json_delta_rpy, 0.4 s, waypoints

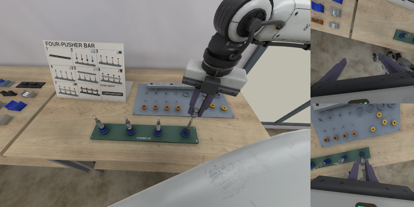R 306 -232 173, 0 0 -100, -67 -74 0, 21. L 392 442 257, 0 0 -100, 0 -100 0, 128. Base. Head -20 50. Camera 142 -26 479, 60 -22 -77, -34 -94 0

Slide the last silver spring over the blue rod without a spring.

{"right": {"position": {"x": -3.5, "y": 3.9, "z": -46.3}, "rotation": {"roll": 0.2, "pitch": 0.1, "yaw": 0.0}, "grip": 0.00}, "left": {"position": {"x": -0.3, "y": 0.1, "z": 0.0}}, "base": {"forward": 0.0, "left": 0.1, "turn_left": 0.0}, "head": {"pan": 0.1, "tilt": 0.0}}
